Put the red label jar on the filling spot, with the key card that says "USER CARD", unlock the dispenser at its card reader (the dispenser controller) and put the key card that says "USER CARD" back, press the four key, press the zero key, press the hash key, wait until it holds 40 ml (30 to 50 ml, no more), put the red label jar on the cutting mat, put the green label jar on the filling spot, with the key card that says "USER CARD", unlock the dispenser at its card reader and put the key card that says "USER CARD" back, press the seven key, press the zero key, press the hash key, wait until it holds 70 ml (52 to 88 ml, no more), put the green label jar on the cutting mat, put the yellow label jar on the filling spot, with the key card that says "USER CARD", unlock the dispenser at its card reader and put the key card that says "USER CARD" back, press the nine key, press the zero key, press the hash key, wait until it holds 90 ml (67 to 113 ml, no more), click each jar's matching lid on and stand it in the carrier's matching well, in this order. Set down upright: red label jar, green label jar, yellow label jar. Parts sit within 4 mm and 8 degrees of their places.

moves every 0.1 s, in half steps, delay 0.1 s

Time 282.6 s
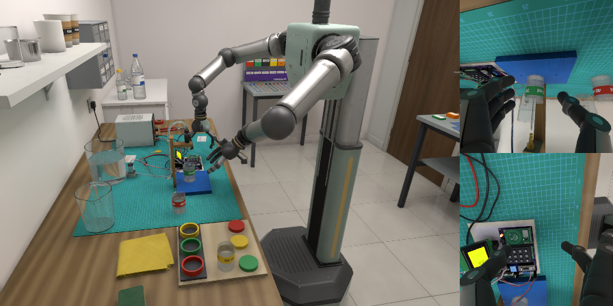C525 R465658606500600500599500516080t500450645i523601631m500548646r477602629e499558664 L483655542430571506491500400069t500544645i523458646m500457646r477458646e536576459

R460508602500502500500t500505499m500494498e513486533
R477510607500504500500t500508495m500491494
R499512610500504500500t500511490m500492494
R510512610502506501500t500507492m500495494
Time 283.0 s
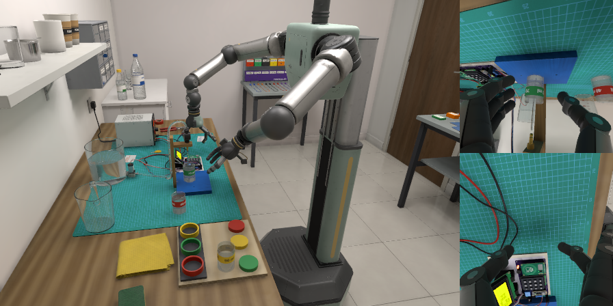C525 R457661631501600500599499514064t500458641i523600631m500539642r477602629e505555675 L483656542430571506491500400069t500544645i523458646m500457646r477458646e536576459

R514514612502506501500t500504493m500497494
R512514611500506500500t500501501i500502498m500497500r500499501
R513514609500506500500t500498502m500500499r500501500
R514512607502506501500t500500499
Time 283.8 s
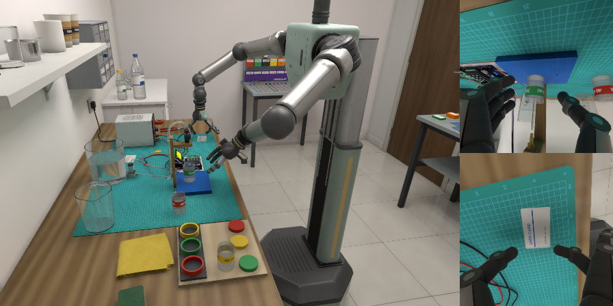C525 R460667673501600500600499505055t500462637i523599632m500534636r477600632e519554691 L483655543430571506491500400069t500544645i523458646m500457646r477458646e536576459

R503500515t500500498i500504496m500501500r500502498
R502498504t500499498i500504496m500502499r500502498
Rt500498499i500504496r500505495
hold
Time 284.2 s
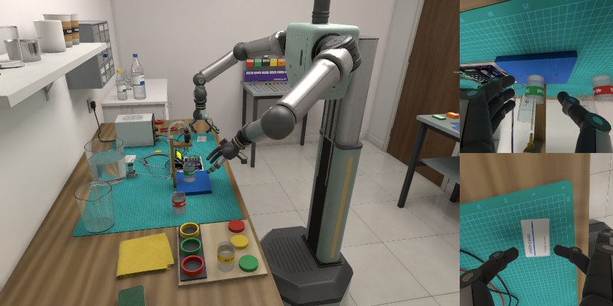C525 R460668676500600500600500505054t500463634i523599633m500535636r477597634e520554692 L483656543430571506491500400069t500544645i523458646m500457646r477458646e536576459

hold
hold
Ri500504496 L494502499
L483506502
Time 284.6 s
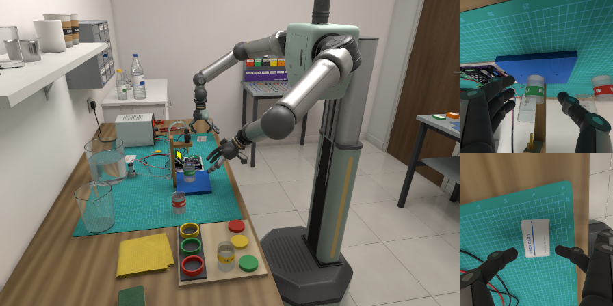C525 R460668676500600500600500505056t500462634i523598633m500536636r477598633e520554692 L483656543430571506491500400069t500544645i523458646m500457646r477458646e536576459

L465512505
Ri500506494 L450516506
L446516506
L446514506
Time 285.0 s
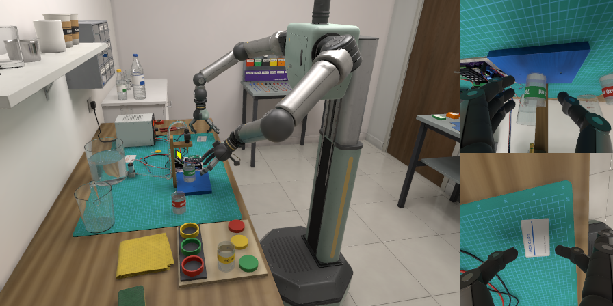C525 R460668676500600500600500505056t500462634i523598633m500536636r477598633e520554692 L474659544430571506491500400069t500544645i523458646m500457646r477458646e536578461

Ri500504496 L449512505e484504523
L451508504t500498500i500502500m500502500r500502500e484502523
L464504502t500494500i500506500m500505500r500505500
L478504501t500491500i500509500m500509500r500509500
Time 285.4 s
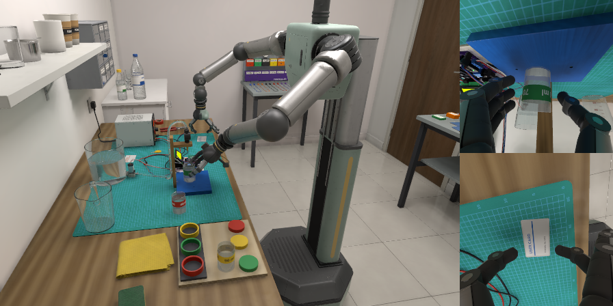C525 R460668676500600500600500505056t500462634i523599633m500536636r477598633e520554692 L462661545430571506491500400068t500543645i523458646m500458646r477458646e534580466

L489502498t500489500i500511500m500511500r500511500
Ri500504496 L498498499t500488500i500512500m500512500r500512500
Lt500498500i500501500m500501500r500501500
Lt500496499i500501500m500501500r500500499
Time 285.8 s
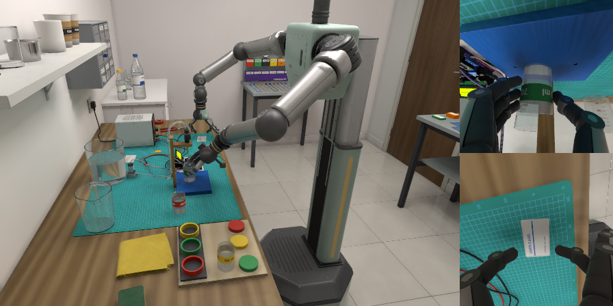C525 R460668676500600500600500505056t500462634i523598633m500536636r477598633e520554692 L460662545430571506491500400048t500533645i523470646m500468647r477470647e533581467

Lt500492498i500501500m500503499r500501499
Ri500504496 L504490493t500491498m500505499r500504499
L505482484t500490498i500505499m500508498r500506499
L511482465m500509498r500507499
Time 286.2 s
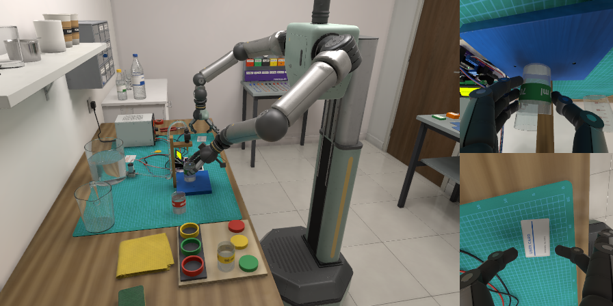C525 R460668676500600500600500505056t500462634i523598633m500536636r477598633e520554692 L461660544430571506491500400047t500531644i523471646m500467646r477469646e534580466

L519488444t500491498i500504499
Ri500504496 L527492421t500490498m500509499
L532496408502498501500i500502500e538466434
L538500402500494500500e543468437
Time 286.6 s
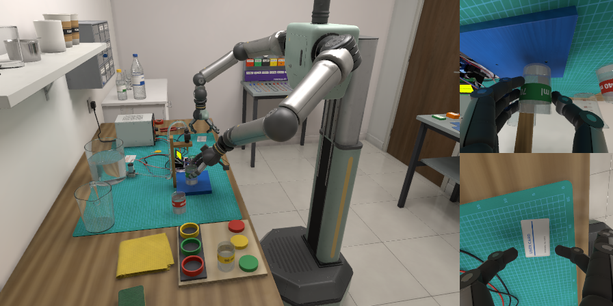C525 R460668676500600500600500505056t500462634i523598633m500536636r477598633e520554692 L465659531430571506492500400046t500531644i523473646m500467646r477470646e538576457

L539502400499490502500e546474444
Ri500504496 L543504402500486500500e551478448
L543504405500484500500e551480456
L537504415500484500500e546484464
